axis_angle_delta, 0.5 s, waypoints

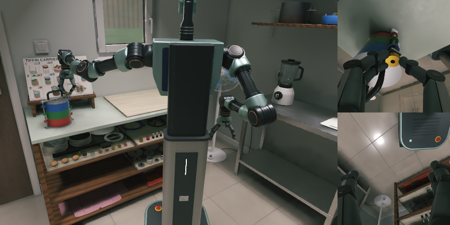R 162 -267 794, 0 0 -100, 0 100 0, 126, tips 0 -75 146, 12 74 147, -12 74 147. L 411 715 997, -16 2 -99, -12 -99 0, 17, tips 0 18 144, 12 -16 145, -12 -17 146. Base. Camera -1075 155 1465, 92 -7 -38, -6 -100 3

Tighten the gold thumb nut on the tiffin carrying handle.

right position: 0.0 0.0 0.0; index: 0.0 0.0 0.0; middle: 0.0 0.0 0.0
left position: -0.4 0.1 0.0; rotation: 0.00 0.00 -1.00 61.0; gripper: 0.1; thumb: 0.0 -1.9 -0.9; index: 0.0 1.4 -0.5; middle: 0.0 1.8 -0.7
base: 0.0 0.0 0.0
